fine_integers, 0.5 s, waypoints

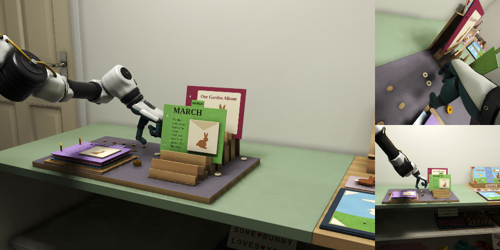R 375 -629 61, 0 0 -100, 11 -99 0, 37, tips 15 10 116, 15 81 116, 6 44 74, -10 40 66, -21 39 60. Base. Camera -805 -976 400, 95 20 -23, 20 -98 -1
37475,-62878,6108,-31359,-1723,-27,3721,1549,1029,11583,1527,8130,11647,605,4369,7419,-957,3968,6611,-2104,3856,5974,0,0,0

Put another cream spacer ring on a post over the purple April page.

37469,-62887,4492,-31366,-1716,-17,1700,1653,2693,10441,1744,6622,10477,605,4369,7119,-957,4068,6411,-2104,3956,5775,-3,-1,1
